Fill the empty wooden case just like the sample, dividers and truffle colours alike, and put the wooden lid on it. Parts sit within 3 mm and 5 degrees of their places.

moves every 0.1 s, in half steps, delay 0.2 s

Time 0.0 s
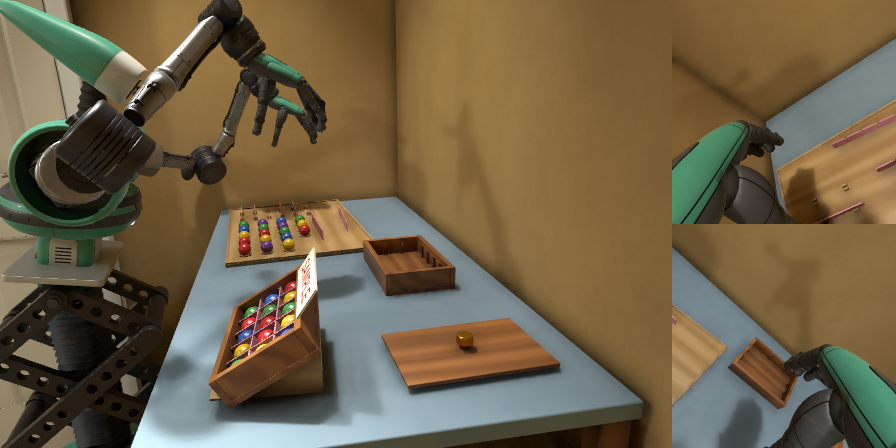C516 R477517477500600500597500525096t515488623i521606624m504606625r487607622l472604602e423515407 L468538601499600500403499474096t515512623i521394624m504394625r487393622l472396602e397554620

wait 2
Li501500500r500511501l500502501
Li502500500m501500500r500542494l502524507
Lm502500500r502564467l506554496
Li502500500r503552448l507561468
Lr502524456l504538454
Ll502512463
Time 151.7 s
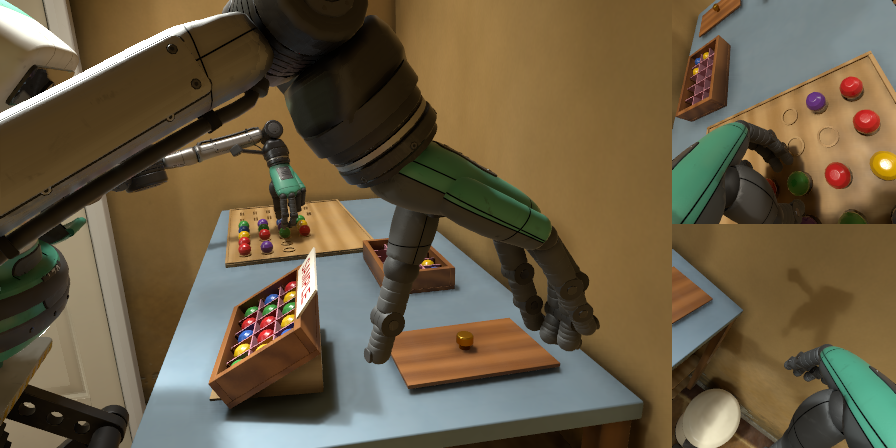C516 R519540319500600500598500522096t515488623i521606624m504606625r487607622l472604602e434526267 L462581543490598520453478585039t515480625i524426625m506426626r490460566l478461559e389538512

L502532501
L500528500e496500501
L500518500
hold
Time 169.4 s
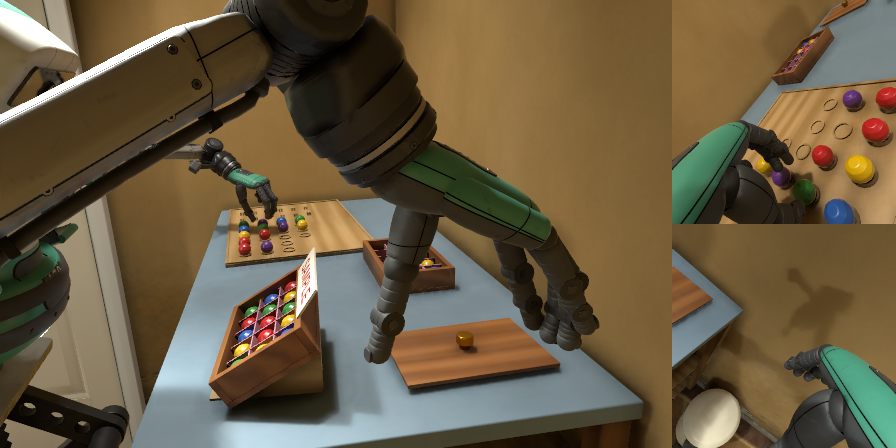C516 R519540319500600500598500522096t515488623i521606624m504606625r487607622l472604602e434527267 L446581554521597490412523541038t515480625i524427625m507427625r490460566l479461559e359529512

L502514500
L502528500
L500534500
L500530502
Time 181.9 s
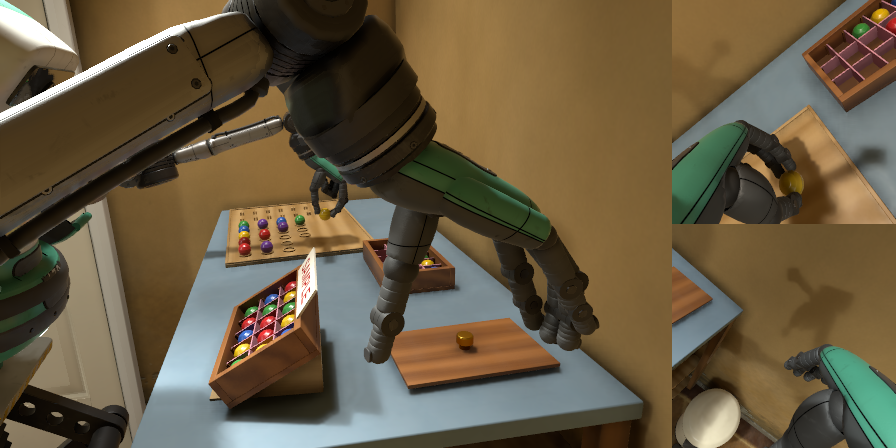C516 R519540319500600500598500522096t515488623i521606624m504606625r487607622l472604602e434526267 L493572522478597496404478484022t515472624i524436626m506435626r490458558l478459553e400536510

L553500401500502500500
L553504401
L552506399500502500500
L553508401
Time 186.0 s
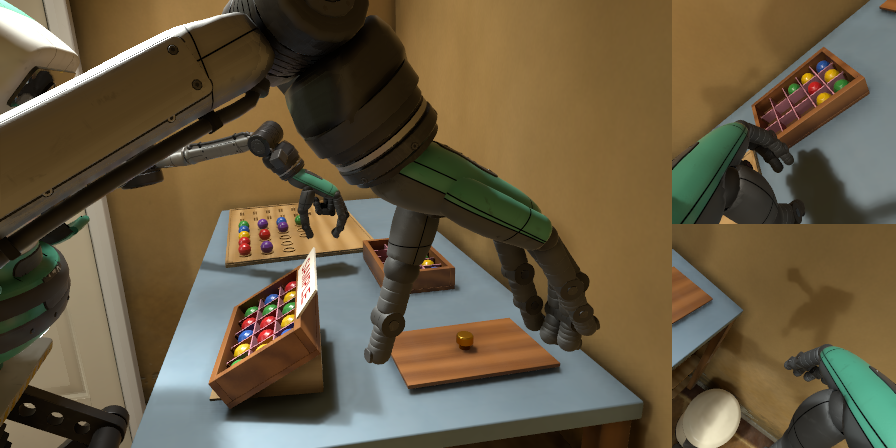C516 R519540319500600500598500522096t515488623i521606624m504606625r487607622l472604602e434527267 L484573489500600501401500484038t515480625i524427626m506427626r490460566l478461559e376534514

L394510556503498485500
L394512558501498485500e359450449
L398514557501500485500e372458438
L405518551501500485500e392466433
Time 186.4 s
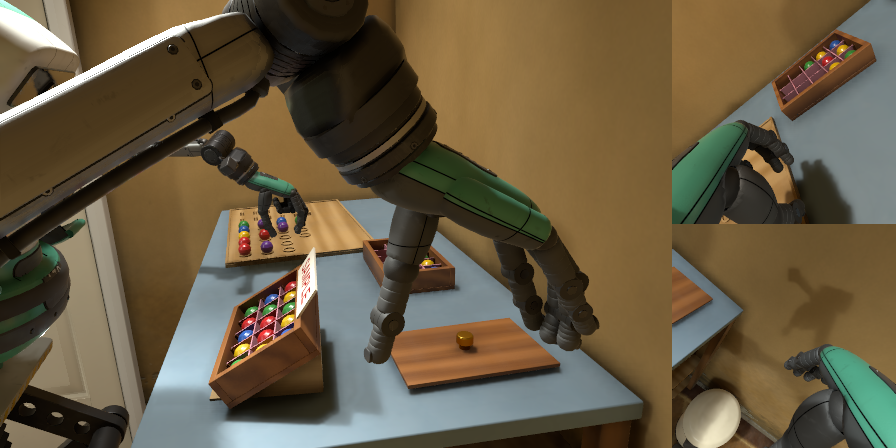C516 R519540319500600500598500522096t515488623i521606624m504606625r487607622l472604602e434526267 L463574500511599503402511482038t515480625i524427626m506427626r490460566l479461559e346524507

L414522547501498487500e415472436
L436520535502498491500
L456516525501498496500
L478510511500500498500
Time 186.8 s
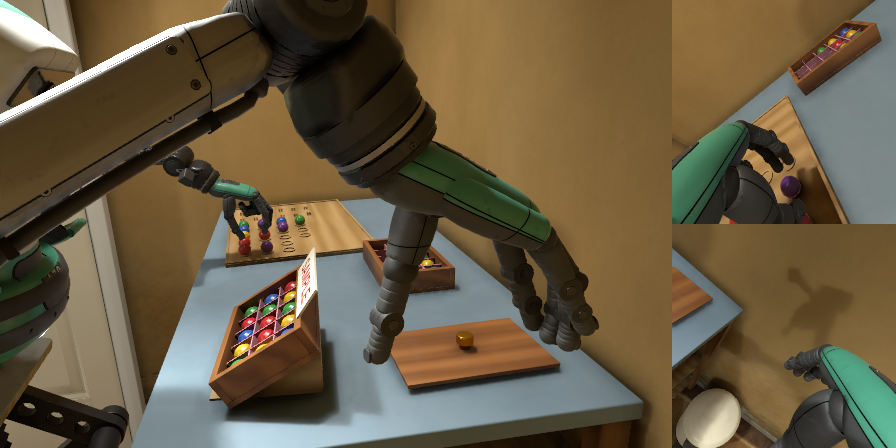C516 R519540319500600500598500522096t515488623i521606624m504606625r487607622l472604602e434527267 L445578510521598504404521482038t515480625i524427626m506427626r490460566l479461559e328518494

hold
hold
hold
L500516500
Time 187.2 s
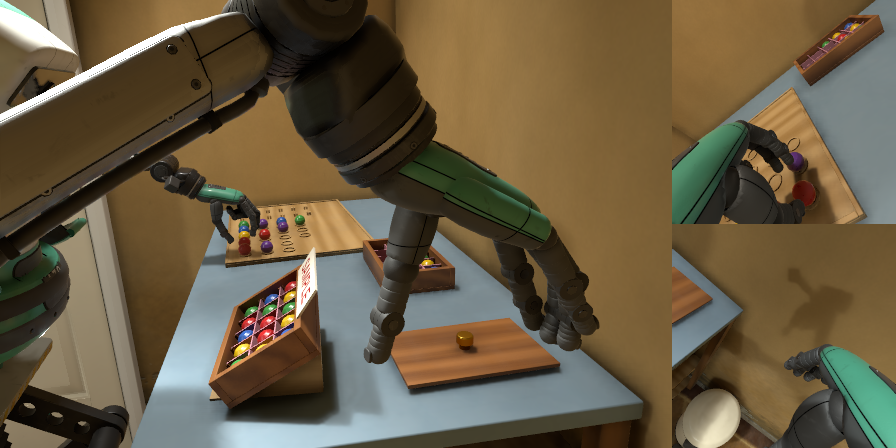C516 R519540319500600500598500522096t515488623i521606624m504606625r487607622l472604602e434527267 L441580512523597504404523482038t515480625i524427626m506427626r490460566l479461559e326517492

L498530500
L498538500
L500532500
L500520500
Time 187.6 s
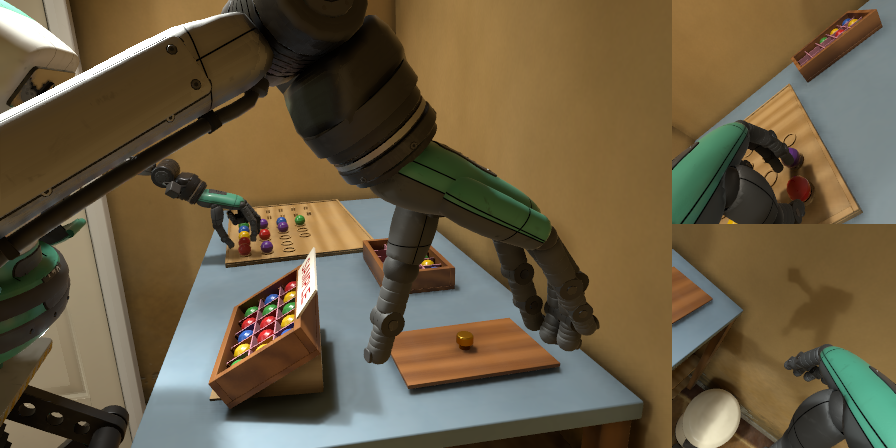C516 R519540319500600500598500522096t515488623i521606624m504606625r487607622l472604602e434527267 L441585512522597504404523482038t515480625i524427626m506427626r490460566l479461559e327517493

hold
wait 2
Lt500494500i499506500m500506500
Lt500489500
Lt500495500i500506500m500506500
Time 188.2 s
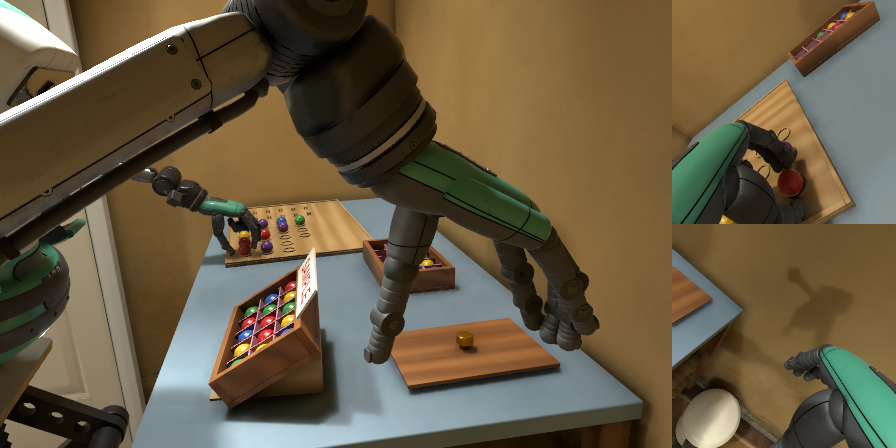C516 R519540319500600500598500522096t515488623i521606624m504606625r487607622l472604602e434527267 L441587512522597504404523482038t515480625i524427626m506427626r490460566l479461559e328517494

Lt500495500i500506500m500506500
Lt500498499i500502499m500502499
Lt501495498i500502499m500502498r500499498l500500498
L500492500r500500497
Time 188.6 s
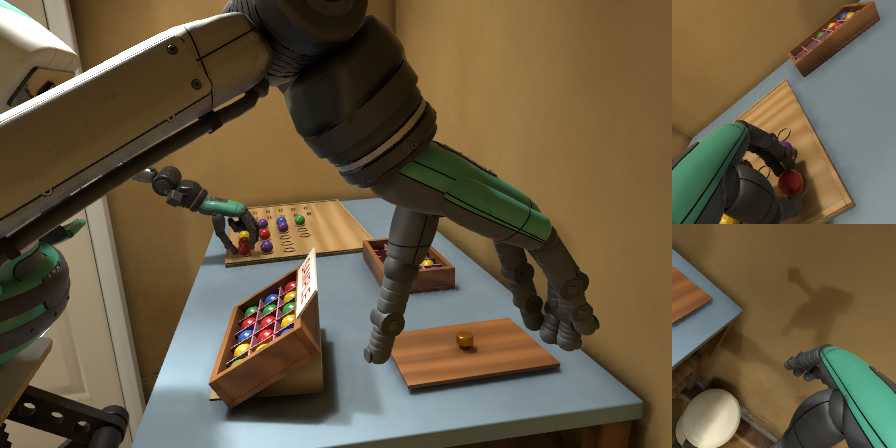C516 R519540319500600500598500522096t515488623i521606624m504606625r487607622l472604602e434527267 L441587512522597504404523482024t515473625i524435626m507434626r490460566l479461559e328517494

L500476500t500493499i500503500m500503499l500500497
L501458498r500500497
L503444497t500495500l501499498e490500492
L526444488t500495499i499503499m500504499l500499498e506506509
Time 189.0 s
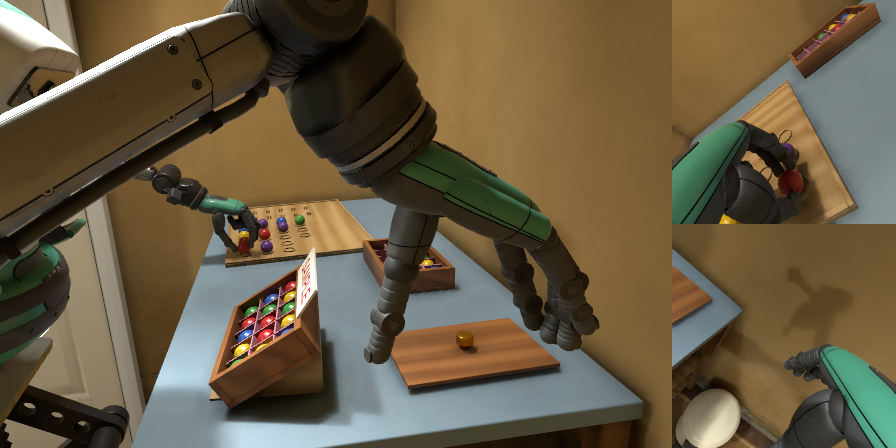C516 R519540319500600500598500522096t515488623i521606624m504606625r487607622l472604602e434527267 L441584512522597504404523482023t515471624i524434626m507434625r490460563l479461557e327517493

L560454476500502500500r500499498e537514536
L588472465e569522558
L604480461500502500500e589532565
L608488460
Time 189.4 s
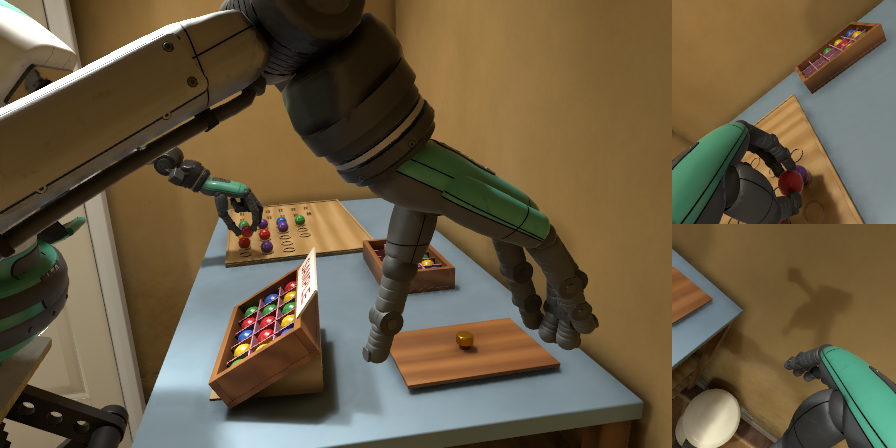C516 R519540319500600500598500522096t515488623i521606624m504606625r487607622l472604602e434526267 L449574509522597504404523482022t515472625i524435625m507434625r490459560l478460555e333519499

L607488458t501493498
L607492456502502500500t501492498r499499499l500500499
L607494456i500503499l500499498
L607498458500502498500r500499498
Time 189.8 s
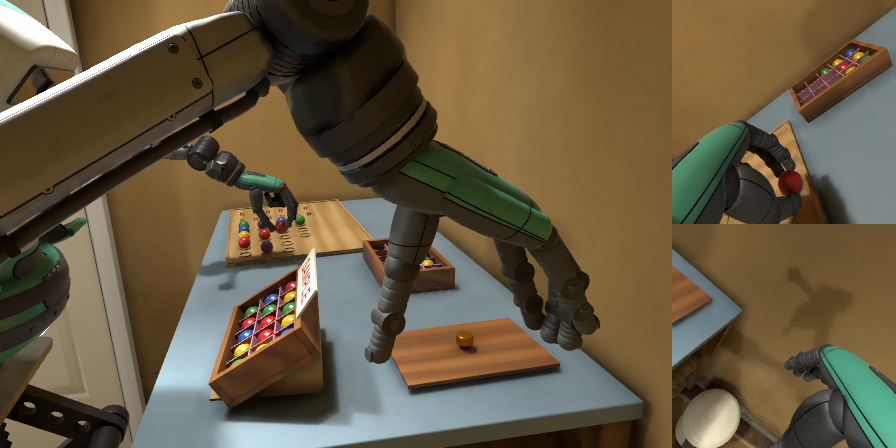C516 R519540319500600500598500522096t515488623i521606624m504606625r487607622l472604602e434526267 L470572501522597503404522483022t515472624i524435625m507434625r490459560l478460555e355527511

L607500458
L607504458
L607506458502502500500
L607508458e616528479
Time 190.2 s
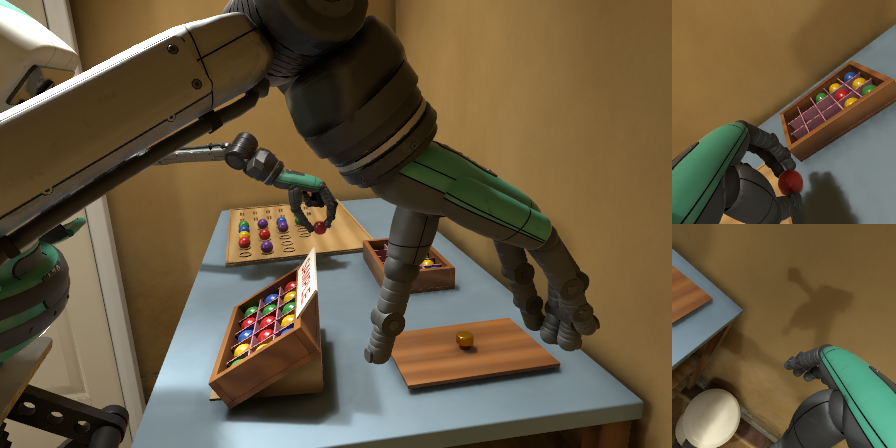C516 R519540319500600500598500522096t515488623i521606624m504606625r487607622l472604602e434526267 L492572493522597503404522484022t515471624i524435625m507434625r490458558l478459553e380536514

L607508458e612520470
L603510459501502498500
L596514463
L579516471
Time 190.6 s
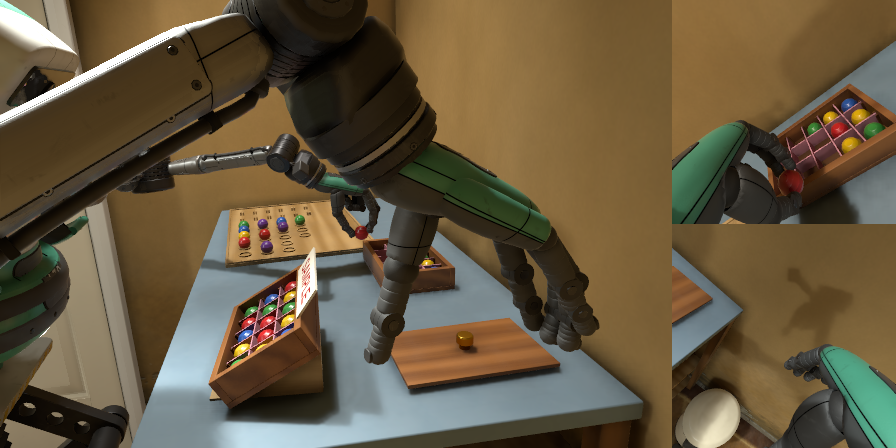C516 R519540319500600500598500522096t515488623i521606624m504606625r487607622l472604602e434526267 L514573484522598503404522485022t515471624i524435625m507434625r490458558l478459553e403541508

L557514480
L534512488
hold
Lt501494499i499502500
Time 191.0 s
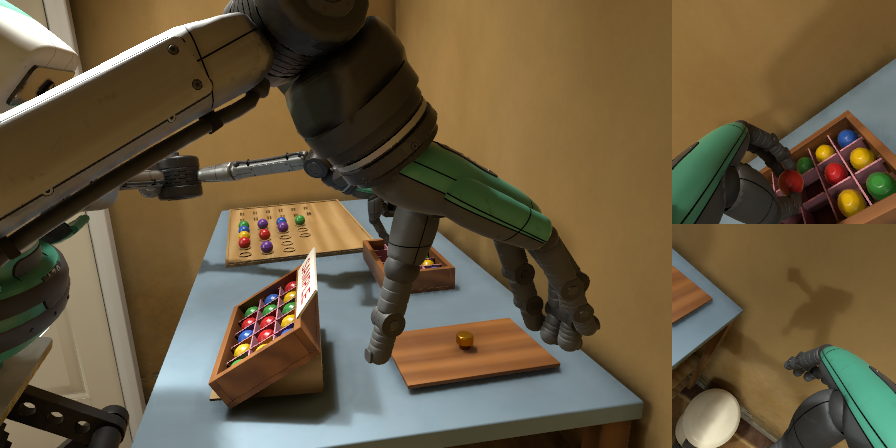C516 R519541319500600500598500522096t515488623i521606624m504606625r487607622l472604602e434526267 L530576478522597503404522486022t515471624i524435625m507434625r490458558l478459553e415544502

Lr500500501
Lm499503500l501501501
L500506500i500503499
L502516500500502500500
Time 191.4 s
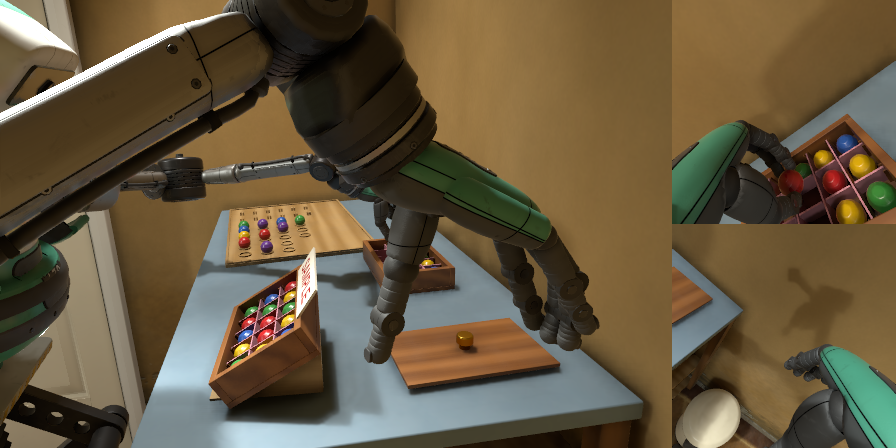C516 R519540319500600500598500522096t515488623i521606624m504606625r487607622l472604602e434526267 L530577478523597503404523486022t516471624i524435626m507434625r490458558l478459553e415544501

L502524500
L502524500
L500518502
hold
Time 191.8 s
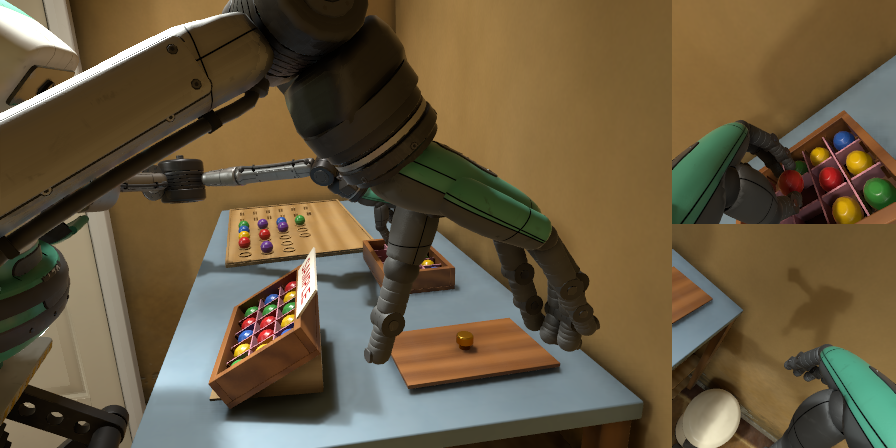C516 R519540319500600500598500522096t515488623i521606624m504606625r487607622l472604602e434526267 L530581478523597503404523487022t516471624i524435625m506434626r490458559l479460553e415545501

L498502500
Lt499495499r500500501
hold
L500498500t500497499i500501500m500501499
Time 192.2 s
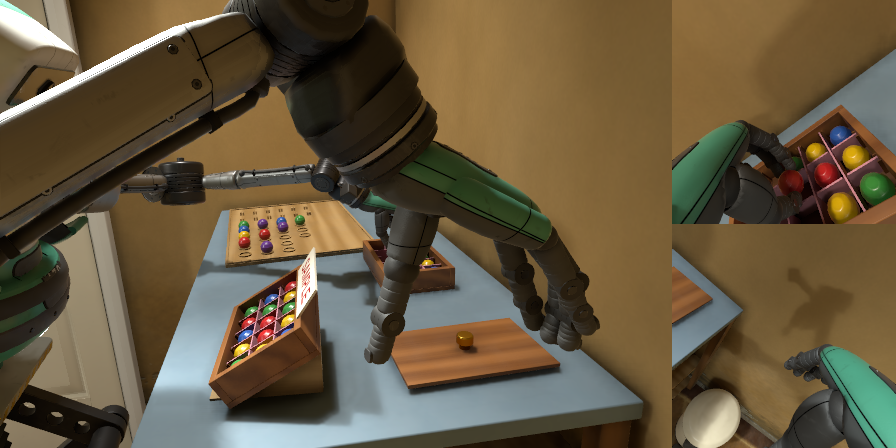C516 R519540319500600500598500522096t515488623i521606624m504606625r487607622l472604602e434526267 L530582478523597503404523487022t516471624i524435625m506434626r490458559l479460553e415546501

Lt501500500i500499500m500501500r500500499
L500496500t501501500m500499500r500500499
Lt500502500i500498500m500498500
Lt500502500i500498500m500497500
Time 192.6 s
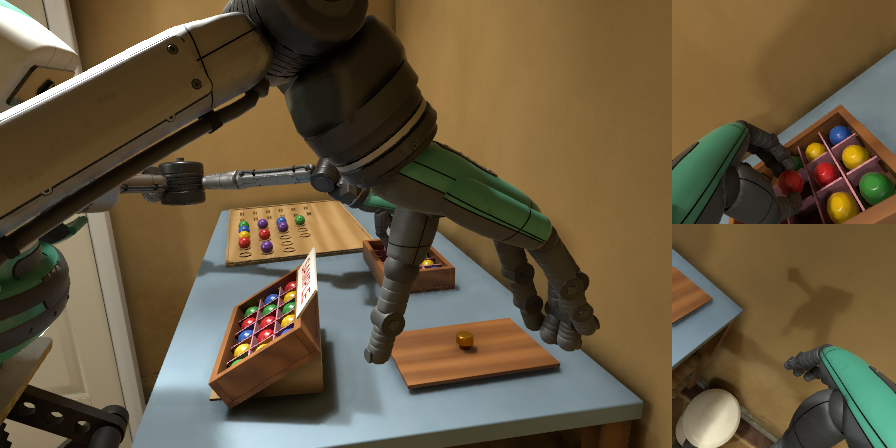C516 R519540319500600500598500522096t515488623i521606624m504606625r487607622l472604602e434526267 L530582479523597503404523487023t515472625i524434625m506434626r490458559l479460554e415546501

L500498500t500503500i500497500m500497500
L500490500t500506500i500494500m500494500r500500502l500500502
L500474500m500495499l500502503
L484466510
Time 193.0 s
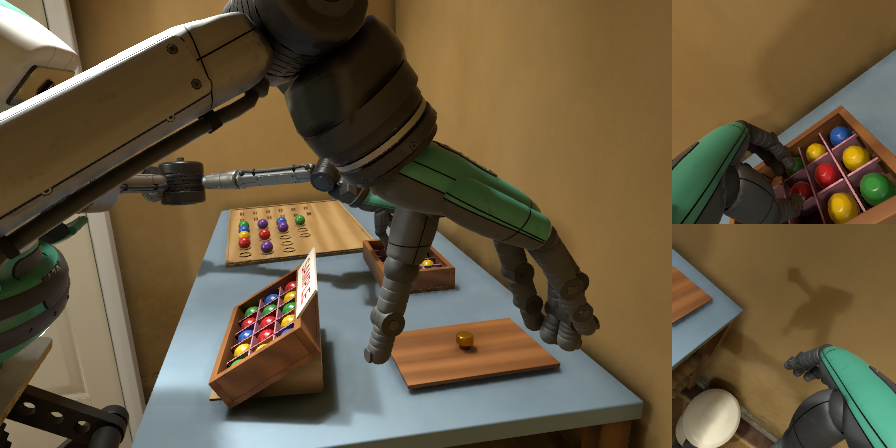C516 R519540319500600500598500522096t515488623i521606624m504606625r487607622l472604602e434526267 L530582479523597503404523487029t515475625i524432625m506431626r490458559l479460554e415545501

L459470526r499500502l501501503
L434480542e435482540
L416488553r500500502e416480544
L407490559498498500500r500500502l500500501e403478541
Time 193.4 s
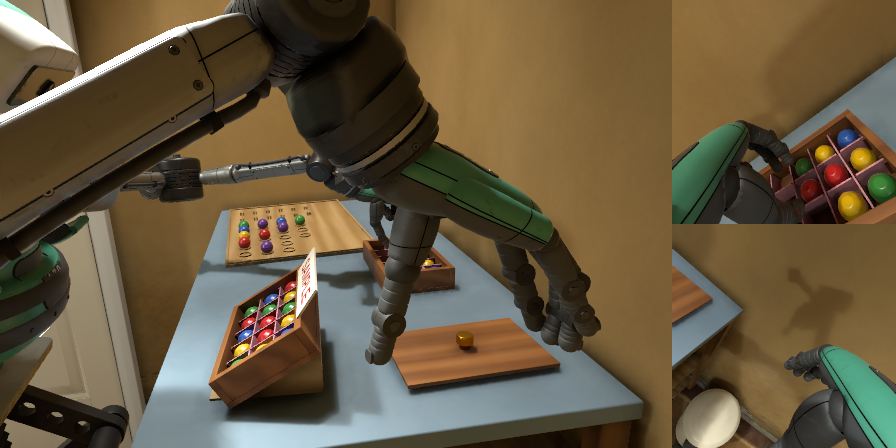C516 R519541319500600500598500522096t515488623i521606624m504606625r487607622l472604602e434526267 L525576482523597503404523487038t515479625i524427625m506426625r490458562l479462557e408543505

L406490561l500500501
L406492561500498502500r500500502
L404496562r500501501l500499501
L404496562r500501501
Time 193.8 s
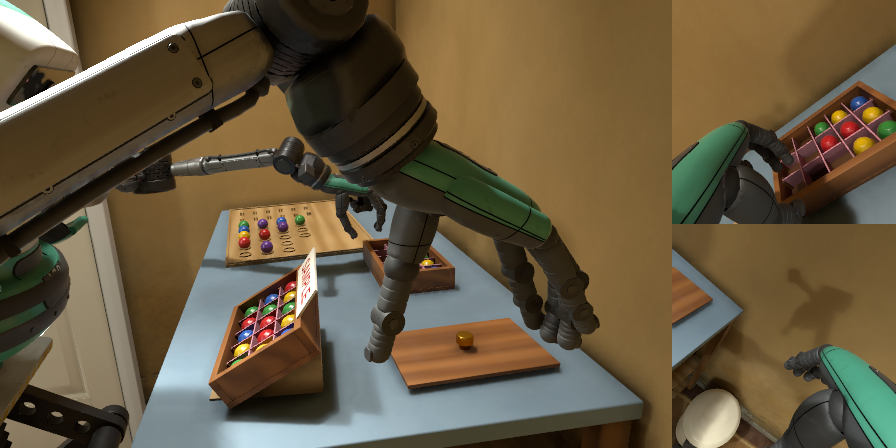C516 R519540319500600500598500522096t515488623i521606624m504606625r487607622l472604602e434526267 L505574495523597504404523486038t515480625i524427625m506426625r490458564l479462559e388538513

L404496562498498500500r500501501
L405500559
L406502561
L406504561500498502500
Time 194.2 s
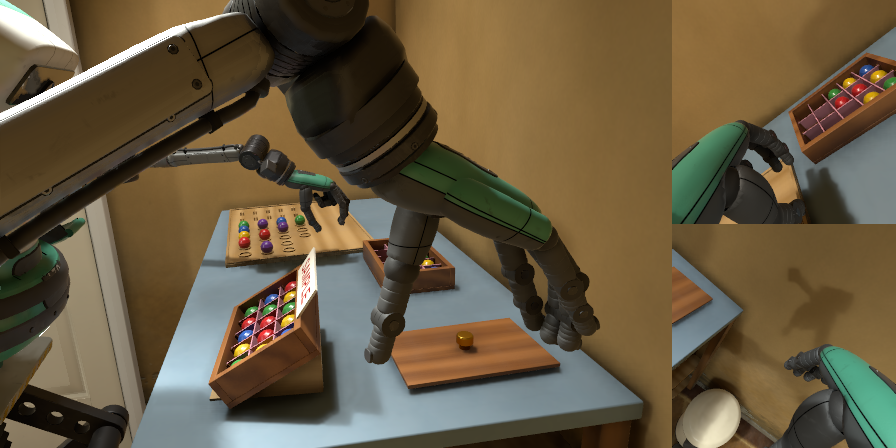C516 R519540319500600500598500522096t515488623i521606624m504606625r487607622l472604602e434526267 L488573505523597504404523484038t515480625i524427625m506426625r490459565l479461560e366531513

L406504561e407468473
L406508561
L406510561
L406512561498498500500
